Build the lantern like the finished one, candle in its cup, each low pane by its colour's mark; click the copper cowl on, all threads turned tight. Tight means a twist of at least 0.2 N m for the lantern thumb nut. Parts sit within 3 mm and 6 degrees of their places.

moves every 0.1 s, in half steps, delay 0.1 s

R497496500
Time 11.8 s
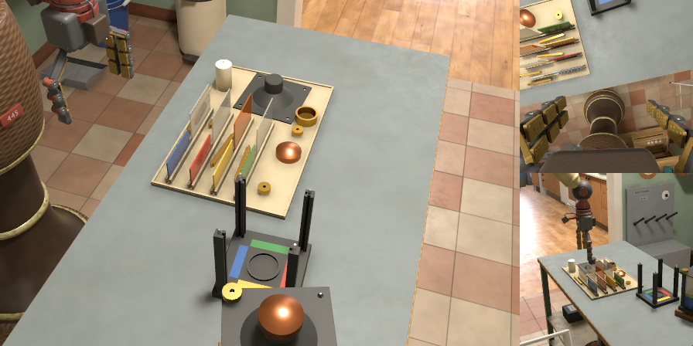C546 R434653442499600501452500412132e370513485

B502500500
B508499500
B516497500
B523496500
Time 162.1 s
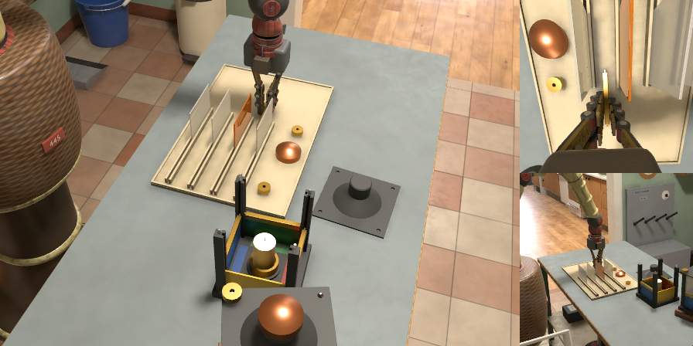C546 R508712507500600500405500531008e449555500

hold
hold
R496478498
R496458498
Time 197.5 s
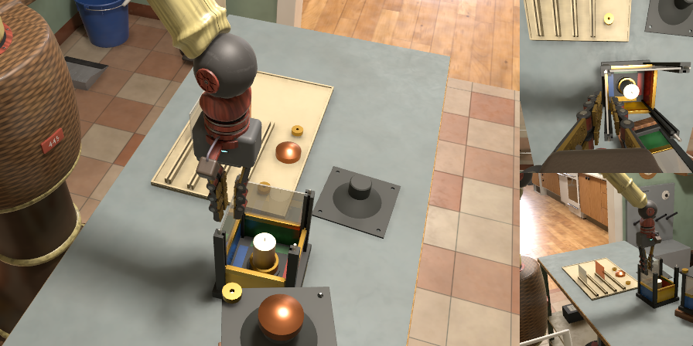C546 R491678403499600500597501474017e426538447

R497480500
R498466501
R498464501
R495466504
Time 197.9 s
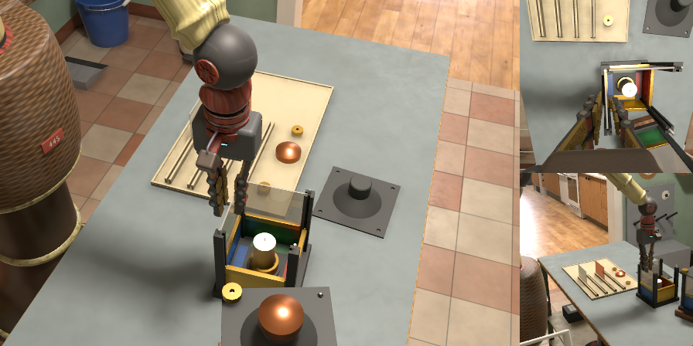C546 R491673404500600500597500474017e424535448

R495458507
R495444512
R489442533
R484448556500502500500
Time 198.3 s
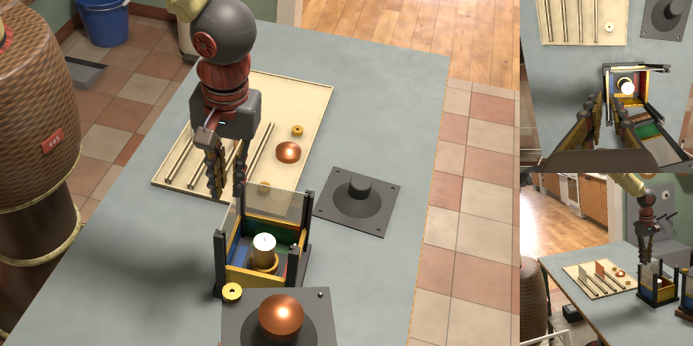C546 R491664406500600500597500474017e421531450

R482470581
R478494598502502499500
R477512606
R477516606501502502500
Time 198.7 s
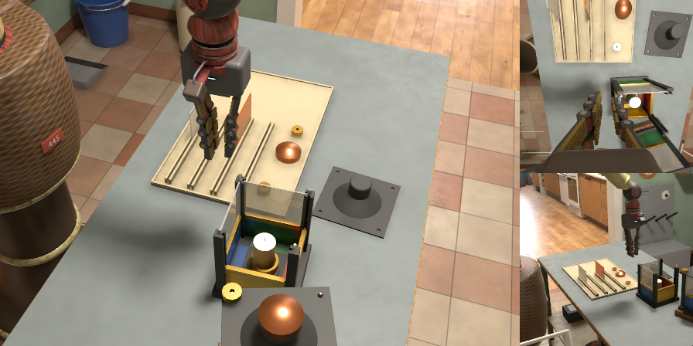C546 R486661427501600500596499473017e414522463

R475518606501502502500
R475520606
R475518606503502500500
R475516606
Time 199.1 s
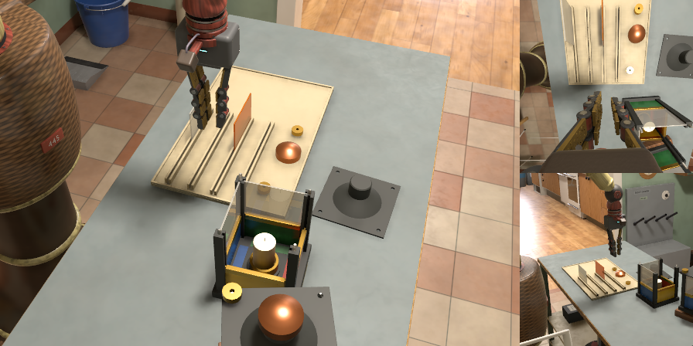C546 R481665450500600499596500471017e412520473

R475516606502502499500
R475518606
R475518606503502500500
R475520606
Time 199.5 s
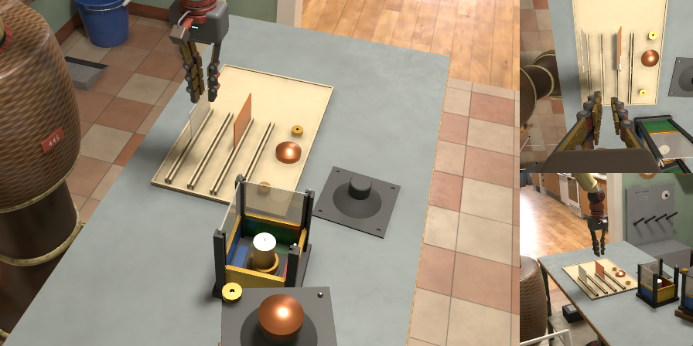C546 R476669473500600499595500470017e410519483

R476524602503502500500
R477532593
R483548570
R488558544
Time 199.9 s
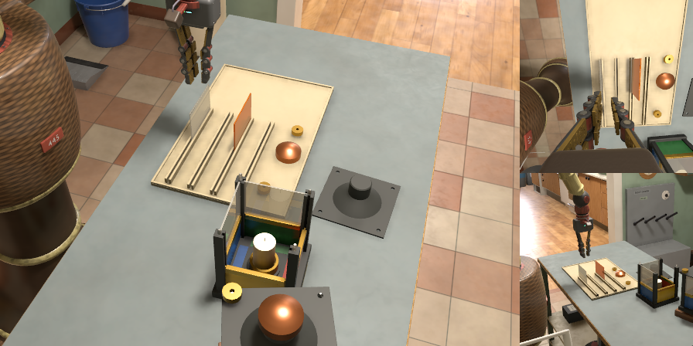C546 R472677493500600499595500469017e413521491

R494552521
R497538505502502499500
R497516500
R494502500502500499500
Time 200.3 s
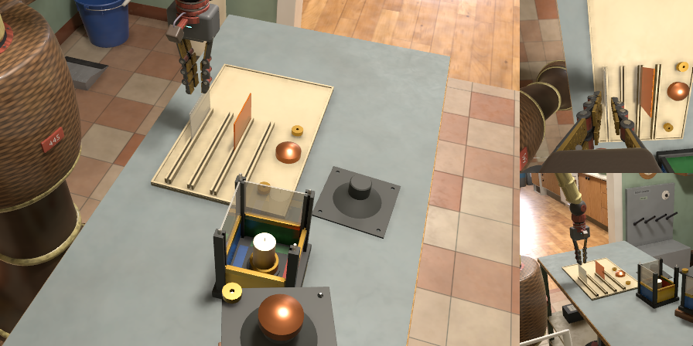C546 R471686495500600500595500468017e419526493

R497496500
hold
hold
hold
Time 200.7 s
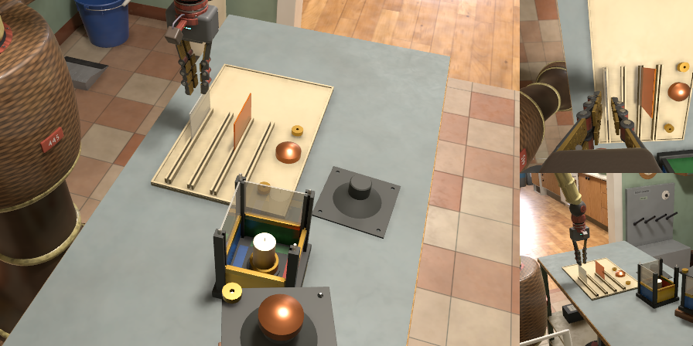C546 R471686496500600500595500468017e419526493

hold
hold
hold
R497512500
R496528501
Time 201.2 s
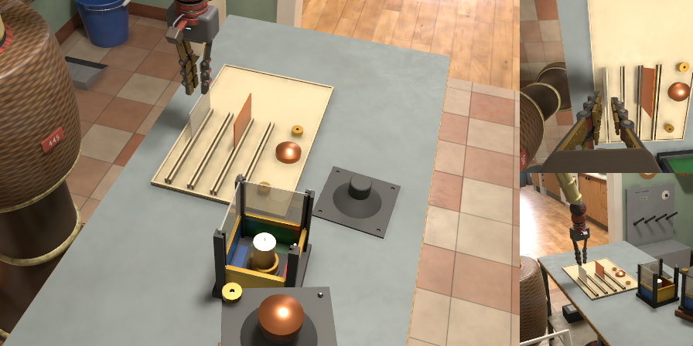C546 R471687496500600500595500468017e419527493

R496536501
R497534500
R497528500
R496522498
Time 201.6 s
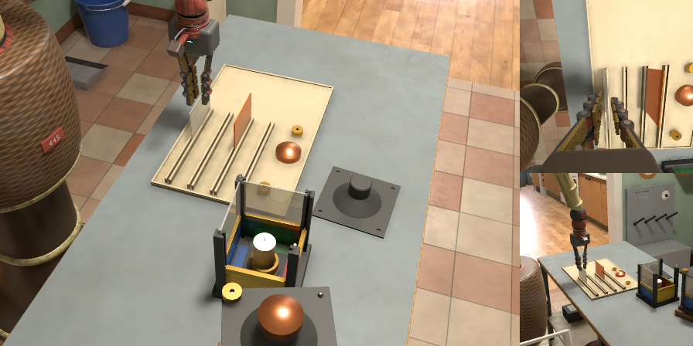C546 R471695496500600500595500468017e425532493

R496510498
hold
R497496500
R497498500500500500483
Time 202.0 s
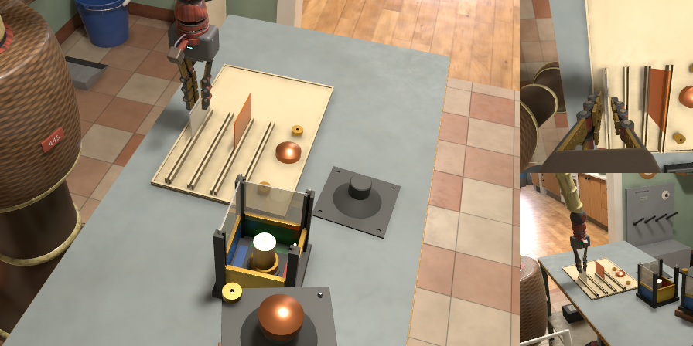C546 R471697496500600500595500468017e426533493

hold
hold
hold
hold
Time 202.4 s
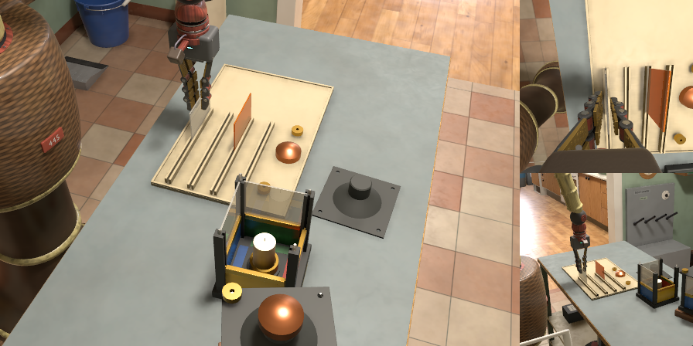C546 R471697496500600500595500468008e426533493

hold
hold
hold
hold
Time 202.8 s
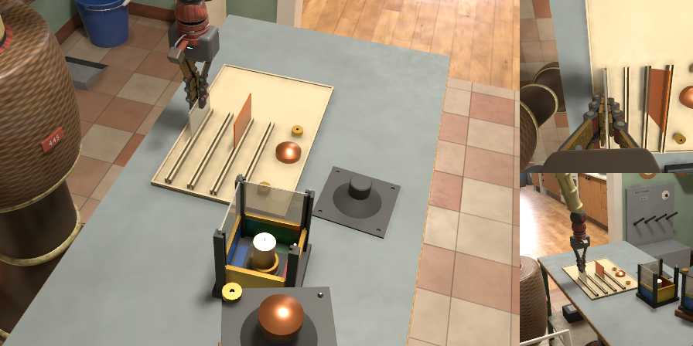C546 R471697496500600500595500468002e426533493

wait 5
R497496500
hold
hold
R497480500
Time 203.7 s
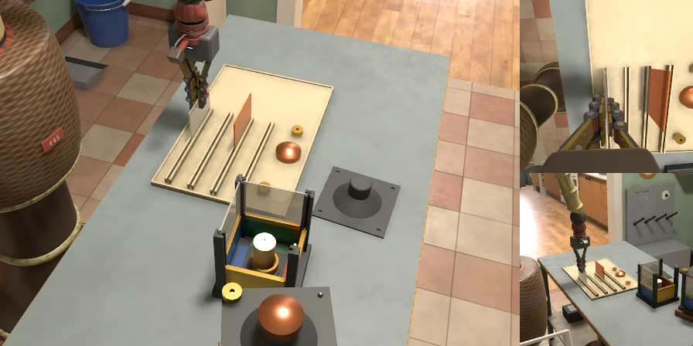C546 R471697496500600500595500468002e426533493

R497466500
R496462498500504500500
R496462498500508500500
R499446493500514500500
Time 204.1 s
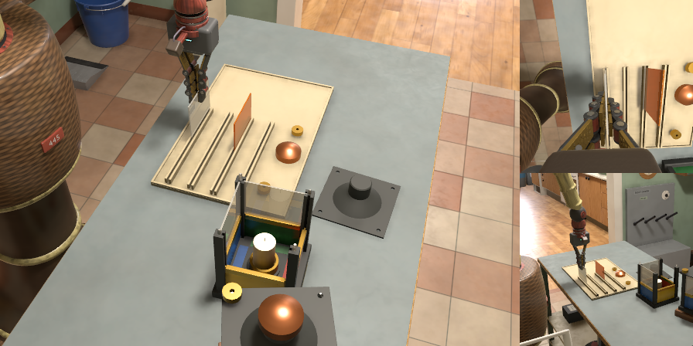C546 R471692496500600500595500467002e422529493

R501428486500522500500
R505414466500530500500
R510410447501536502500
R514418427501538502500
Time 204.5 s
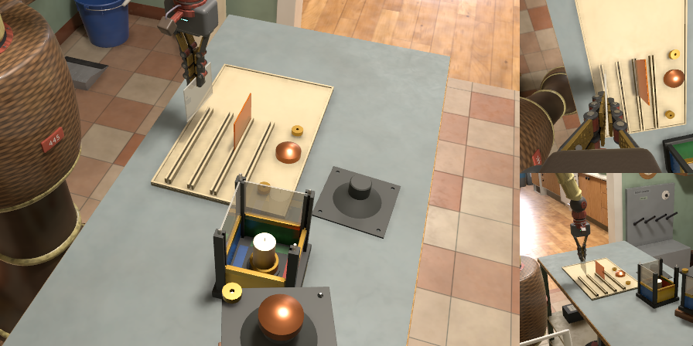C546 R472678492501600500588499453002e413521491

R520434412500536500500
R525450400500534500500
R527458396500534500500
R524464393499534498500
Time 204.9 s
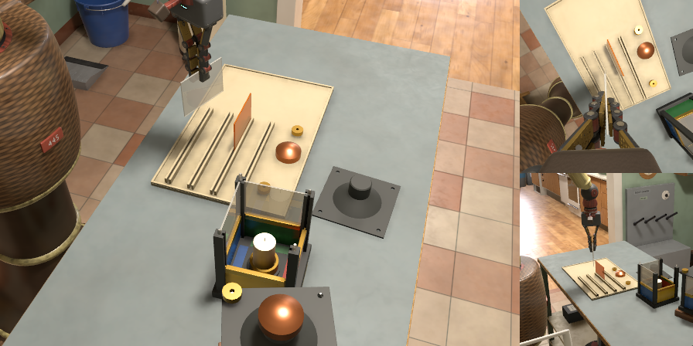C546 R477663472500600502570501429002e406516481

R526466391499532498500
R523466391499532498500
R524466393499532498500
R524466393499532498500
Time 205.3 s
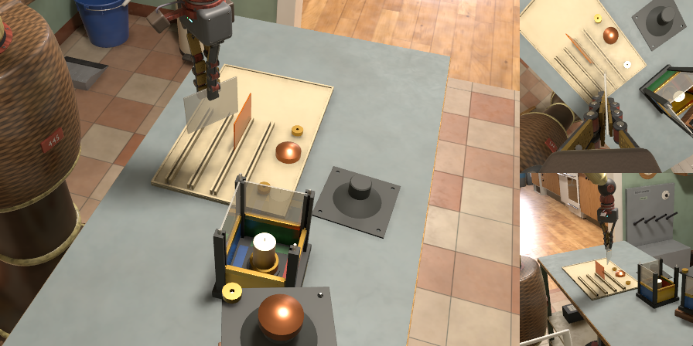C546 R483656449502600502551501414002e407517472

R524466393500532497500
R524466393499532496500
R524466393497532497500
R524466393499532498500
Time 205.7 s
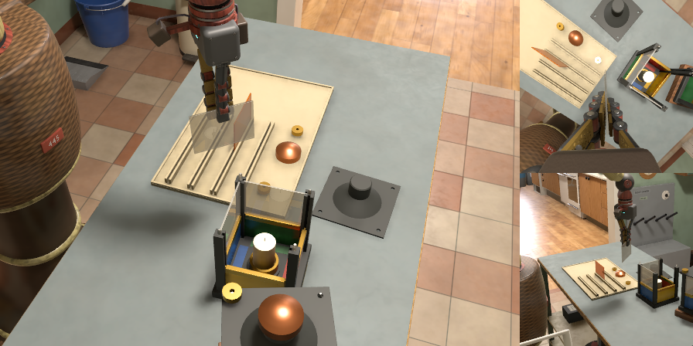C546 R489649426504600502528501404002e410519463

R524466393500532497500
R524466393499532496500
R522466397497532497500
R519474405497530497500
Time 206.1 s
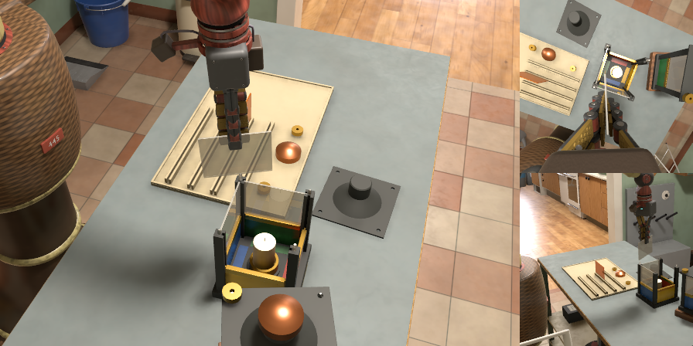C546 R495642403506600501505501400002e414524453

R518488416497530497500
R515514437497530497500
R509534458497528497500
R503542479499520496500
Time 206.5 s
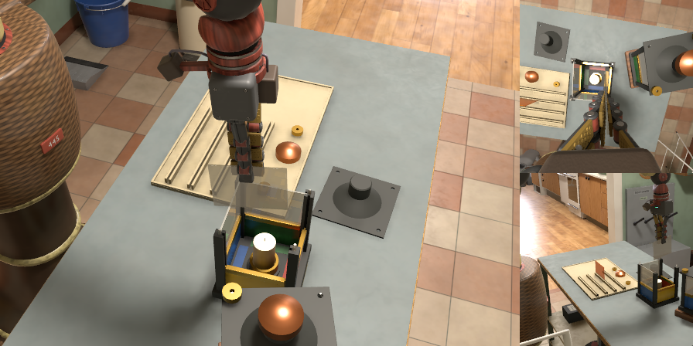C546 R499643386507600499482500402002e418530445

R500534494499514496500
R498516501
R498502504
hold
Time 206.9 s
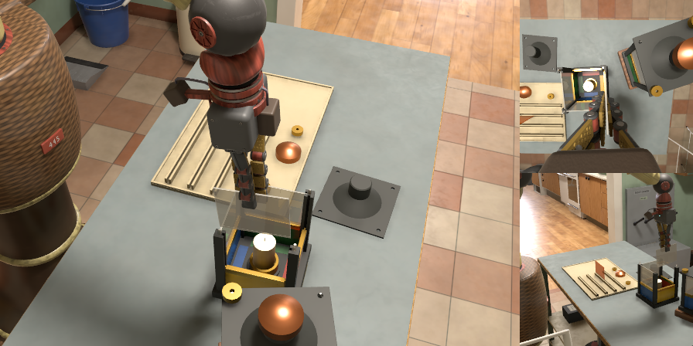C546 R500649384509600498473500404002e419531444

R497498503
hold
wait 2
R497498503
hold
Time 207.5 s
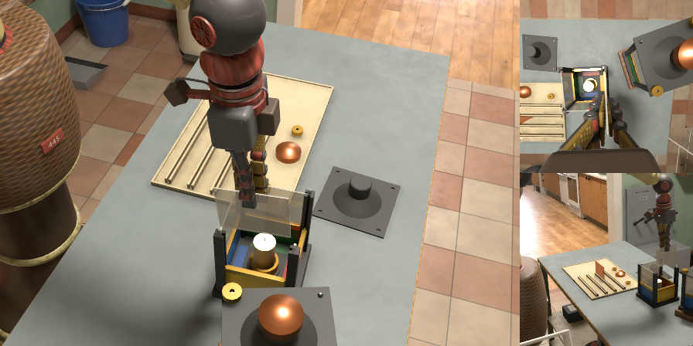C546 R500649384509600498474500404002e419531444

hold
hold
R501500504
R502506506500500503500
R502508506
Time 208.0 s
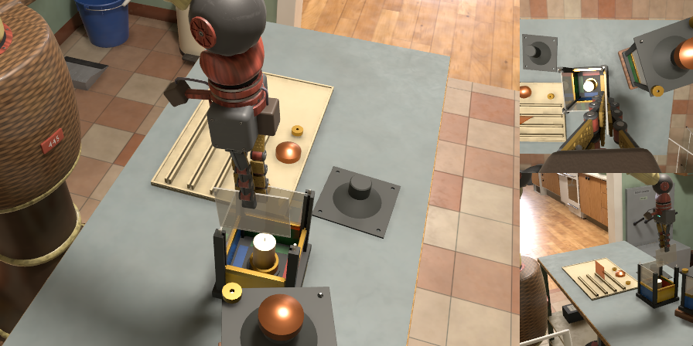C546 R500650385509600498474500404002e419531444

R500508503
R498512501
R496518501
R497518500
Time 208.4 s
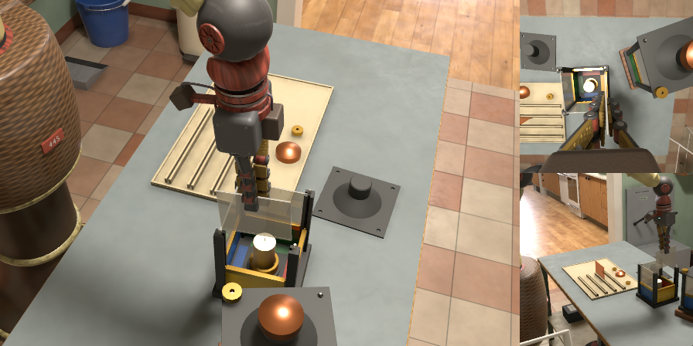C546 R500653385507600498474500404002e421534443

R498516501
R498510501501500502500
R498506501502500506500
R504508499503500510500
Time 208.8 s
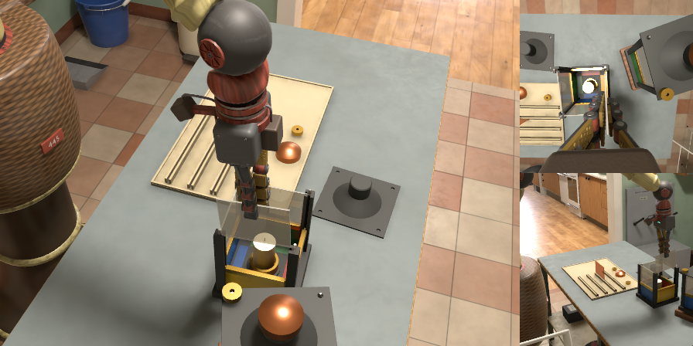C546 R500657385506600498474500404002e423536442

R507514499503500513500
R504512499502500509500
hold
hold
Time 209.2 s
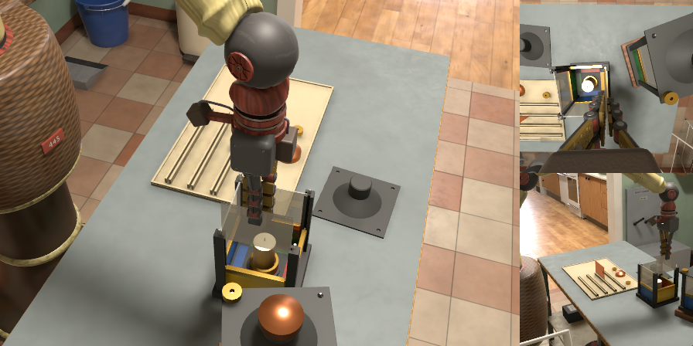C546 R502660385499600501474500404002e427540440

hold
hold
hold
hold
